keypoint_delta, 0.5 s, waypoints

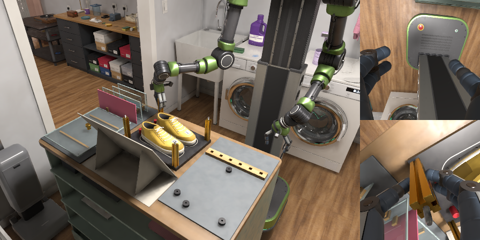R -113 785 1337, 4 99 -9, 45 -10 -89, 21, tips 0 -17 144, 12 15 145, -12 28 146. L 512 921 1143, 1 100 0, -81 0 59, 83, tips 0 51 145, 12 -49 147, -12 -50 146. Base. Camera 1748, 0 55 83, 100 0 0

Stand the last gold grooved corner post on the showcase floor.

R500505500507499487494502513t500507497i500491497m500500500 L501500500495500503502500497t500500500i500500500m500500500 B500500500
